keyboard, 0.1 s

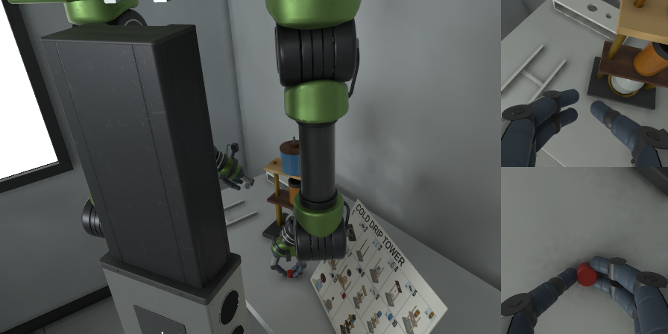R 28 952 1029, 3 99 14, 100 -4 4, 14, tips 0 -15 145, 12 15 147, -12 16 147. L -96 719 1186, 28 82 50, 88 0 -48, 12, tips 0 15 145, 12 -14 146, -12 -14 147. Base. Camera 1690, -5 48 87, 100 10 0

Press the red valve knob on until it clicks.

R> x13 middle 0 0 -1
